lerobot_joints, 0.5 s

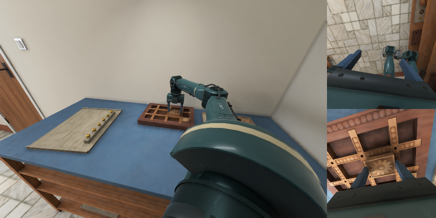R joints 79 78 -79 49 -92 89 40, 381 -693 62, -1 0 -100, -94 -35 0, 74. L joints 88 77 -72 137 101 -101 61, 300 280 148, 1 1 -100, 0 -100 -1, 110. Torso joints 294. Base. Head -57 30. Camera 78 -76 468, 47 -73 -50, -84 -54 0
{"right_j1.pos": 78.7, "right_j2.pos": 78.2, "right_j3.pos": -78.5, "right_j4.pos": 48.6, "right_j5.pos": -91.9, "right_j6.pos": 89.2, "right_j7.pos": 39.7, "right_grip.pos": 67, "left_j1.pos": 88.2, "left_j2.pos": 76.7, "left_j3.pos": -72.0, "left_j4.pos": 136.9, "left_j5.pos": 101.2, "left_j6.pos": -101.4, "left_j7.pos": 61.2, "left_grip.pos": 100, "t1.pos": 294.5, "forward.pos": 0.0, "left.pos": 0.0, "turn_left.pos": 0.0, "pan.pos": -57.2, "tilt.pos": 29.9}

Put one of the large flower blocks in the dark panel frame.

{"right_j1.pos": 77.0, "right_j2.pos": 78.0, "right_j3.pos": -78.8, "right_j4.pos": 48.4, "right_j5.pos": -90.8, "right_j6.pos": 87.5, "right_j7.pos": 39.6, "right_grip.pos": 59, "left_j1.pos": 88.2, "left_j2.pos": 76.7, "left_j3.pos": -72.0, "left_j4.pos": 136.9, "left_j5.pos": 101.2, "left_j6.pos": -101.5, "left_j7.pos": 61.2, "left_grip.pos": 100, "t1.pos": 294.4, "forward.pos": 0.2, "left.pos": 0.1, "turn_left.pos": 0.0, "pan.pos": -57.0, "tilt.pos": 29.8}
